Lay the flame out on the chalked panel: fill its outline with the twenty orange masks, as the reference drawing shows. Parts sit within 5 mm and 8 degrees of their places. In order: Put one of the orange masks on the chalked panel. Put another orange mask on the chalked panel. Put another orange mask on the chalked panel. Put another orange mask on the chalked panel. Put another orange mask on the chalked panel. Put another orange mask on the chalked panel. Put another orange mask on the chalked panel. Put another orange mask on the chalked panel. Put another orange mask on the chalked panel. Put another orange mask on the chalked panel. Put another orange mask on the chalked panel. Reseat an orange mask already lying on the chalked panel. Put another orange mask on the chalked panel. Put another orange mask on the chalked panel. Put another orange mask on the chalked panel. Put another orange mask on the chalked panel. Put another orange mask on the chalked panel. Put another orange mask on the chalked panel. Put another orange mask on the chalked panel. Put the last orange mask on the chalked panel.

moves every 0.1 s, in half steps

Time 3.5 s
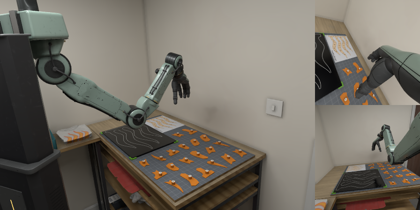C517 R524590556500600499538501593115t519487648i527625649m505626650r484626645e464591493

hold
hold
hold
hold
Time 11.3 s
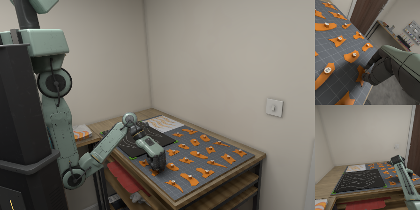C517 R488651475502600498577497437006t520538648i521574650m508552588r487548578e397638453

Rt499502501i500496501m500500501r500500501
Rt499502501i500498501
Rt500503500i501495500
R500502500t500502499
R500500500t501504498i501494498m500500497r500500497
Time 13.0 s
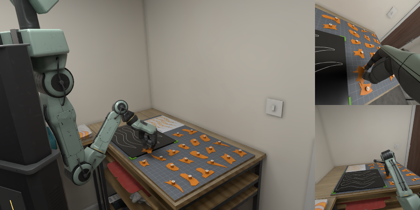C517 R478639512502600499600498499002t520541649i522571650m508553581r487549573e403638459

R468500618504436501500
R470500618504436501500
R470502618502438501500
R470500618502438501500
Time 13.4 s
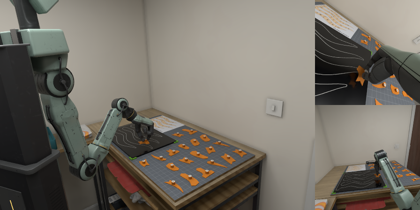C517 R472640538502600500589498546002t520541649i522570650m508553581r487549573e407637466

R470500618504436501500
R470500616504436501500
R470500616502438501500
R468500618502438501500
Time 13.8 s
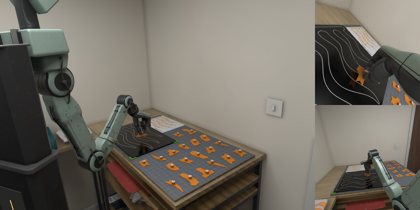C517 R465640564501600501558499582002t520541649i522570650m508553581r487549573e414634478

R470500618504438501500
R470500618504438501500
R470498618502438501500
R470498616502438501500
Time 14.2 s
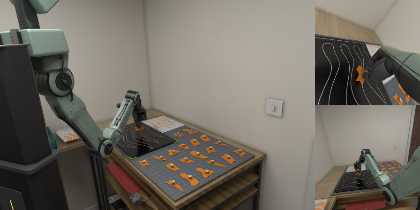C517 R459640587500600501519499598002t520541649i522570650m508553581r487549573e422626495

R473500605502444501500
R475500594502450501500
R479500583504456501500
R482502572504462501500
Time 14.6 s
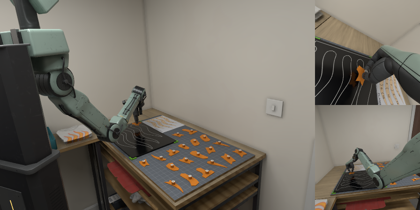C517 R453640609499600501478499598001t520541649i522570650m508553581r487549573e428614512

R484506563502466501500
R486506561502468501500
R488508554502472501500
R490512545502476501500
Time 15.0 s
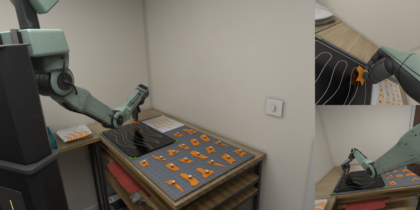C517 R449641625498600501451498587001t520541649i522570650m508553581r487549573e432602524

R491514541502480500500
R490514537502482500500
R492518527500486500500
R497524515500490500500
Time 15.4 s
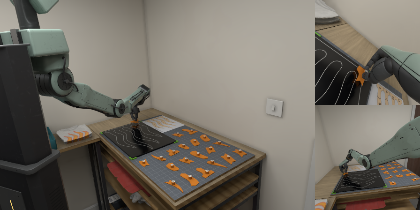C517 R446645633498600501439498579001t520541649i522570650m508553581r487549573e434589533

R500520508
R500512502
R500508500
R500506500
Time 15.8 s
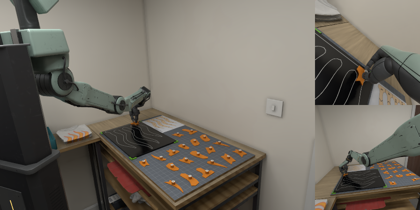C517 R446648634498600501438498578002t520541649i522570650m508553581r487549573e435587534

R500502500
R500500500
hold
hold
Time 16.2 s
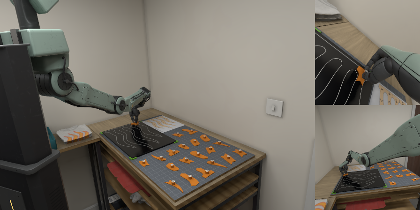C517 R446649634498600501438498578001t520541649i522570650m508553581r487549573e435587534

R501500498500496500500
R505500495500494500500t501503499i500497499
Rt500501500i500499500
R501500498t500499500i500501500
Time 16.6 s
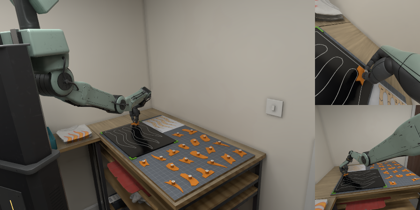C517 R447649633498600501436498577002t520541649i521571650m508553581r487549573e436586534

hold
Rt500499500i500501500
Rt500499500i500501500
Rt500496500i500503500
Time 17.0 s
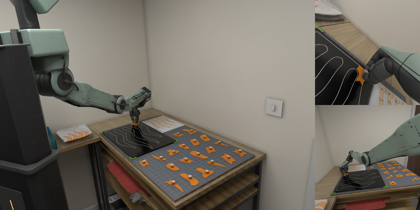C517 R447649633498600501436498577004t520540649i522572650m508553581r487549573e436586534

Rt500496500
hold
hold
hold
R500496500
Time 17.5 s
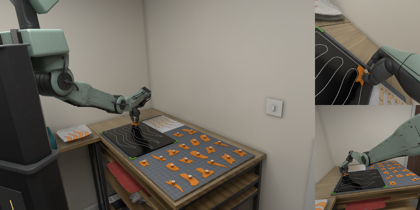C517 R447649633498600501436498577009t519536649i522575650m508553581r487549573e436586534

R500494500t500498500i499501500
R500490500t500496500i499505500m500500503r500499503
R500486500t500497500r500499505
R504482499r500499506
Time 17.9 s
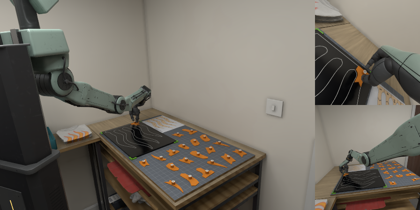C517 R447646633498600501436498577014t519533649i521579650m508553584r487548576e436586534

R509478494500504500500m500500503r500500504
R527476485500518500500
R549480474501532498500m500500503
R569488463501544498500m500500503r500500501
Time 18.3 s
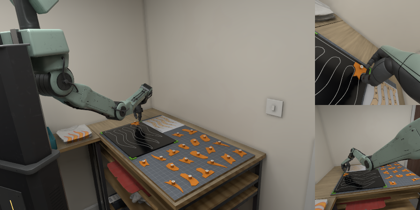C517 R455641629499600502450498587014t519533649i521580650m508553587r487548579e436593529

R582494456501552498500
R593498451501560496500m500500502
R601500449501564494500
R605502447501568494500
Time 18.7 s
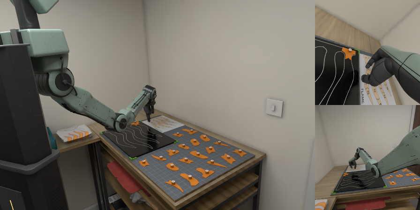C517 R476641618504600503494497600014t519533649i521580650m508553589r487548580e437606517

R606502446500568492500
R606502446498568492500
R607500448496568493500
R609500448496570493500
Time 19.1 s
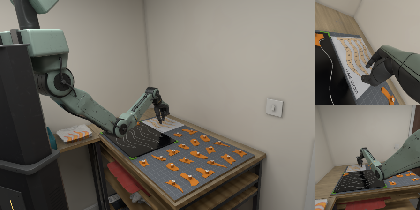C517 R500641606508600498545498589014t519533649i521580650m508553589r487548580e438610511

R609500448496570493500
R607500448494568493500
R609500448494568493500
R603502451495566495500
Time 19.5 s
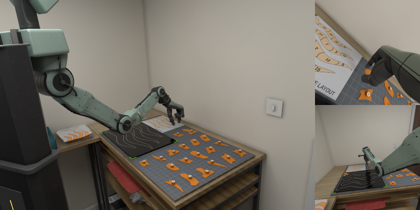C517 R524641594508599491584498555014t519533649i521580650m508553589r487548580e444606512

R598506454493562496500
R587508459493554496500
R570512467495544497500
R558514474495536497500
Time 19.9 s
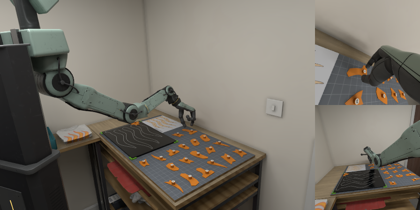C517 R541644585504599485598498519014t519533649i521580650m508553589r487548580e453594518

R537516483497524497500
R519516492498512499500
R507514496
R502510500
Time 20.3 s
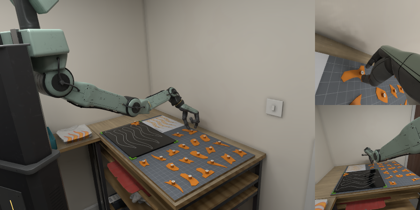C517 R545647583504598483599498511014t519533649i521580650m508553589r487548580e457586520

hold
hold
hold
R498510500i500498500
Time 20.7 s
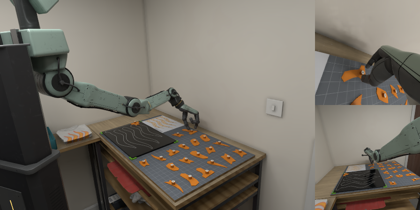C517 R545648583504598483599498511014t519533649i521580650m508553589r487548580e457586520

R497518503t500504499i500494499m500499499r500500498
R499518502t500501500i500497500m499500501r500500499
R500514500t500504500i500496500r500500501
R500510500t500506500i500496500r500500501
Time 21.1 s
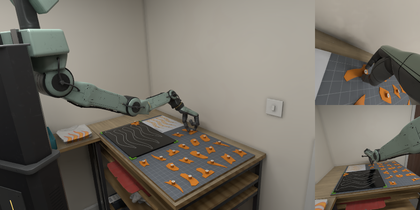C517 R545651583504598483599498511009t519536649i521575650m508553590r487548580e457586521

R498506500t500504500i501494500
R498504500t500504500i501495500
Rt501500500i500498499
Rt501503499i501495498m500499497r500500498
Rt500503499m501500496r500500496
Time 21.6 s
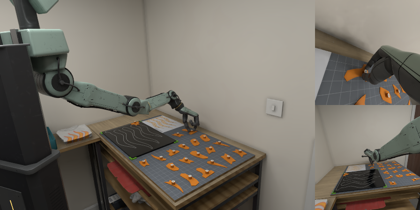C517 R545651583504598483599498511004t520539648i521572650m507553589r487548579e457585521

R500500500t500504499i501495499
R498492500m500500496r500500496
R498482500m500500496r500500497
R496468501500498500500i500497499m500500496r500501497
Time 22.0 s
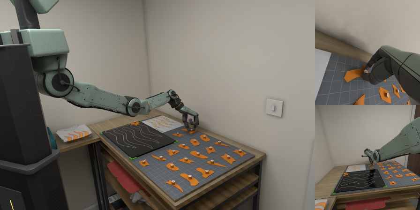C517 R545650583504598483599498511003t520539648i522570650m508553584r487548574e457586521

R492458502500494500500
R477462507500482500500
R462470513500472500500
R450476516500464500500
